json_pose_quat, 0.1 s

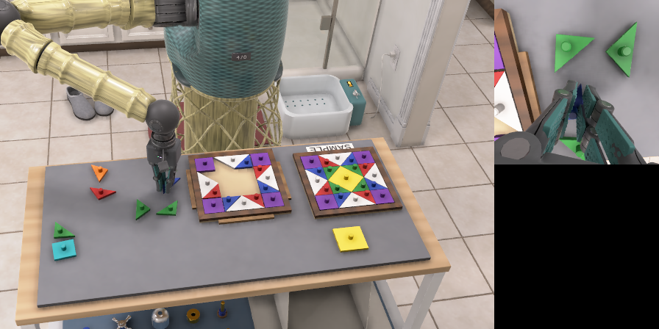R 571 -272 897, 1 0 -100, -38 -92 0, 12. Base. Camera 1800 -341 2124, -71 17 -68, 18 98 6
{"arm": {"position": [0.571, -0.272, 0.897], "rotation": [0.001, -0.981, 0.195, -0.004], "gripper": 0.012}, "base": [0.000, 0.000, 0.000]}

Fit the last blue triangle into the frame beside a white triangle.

{"arm": {"position": [0.568, -0.265, 0.921], "rotation": [0.001, -0.966, 0.259, -0.004], "gripper": 0.000}}
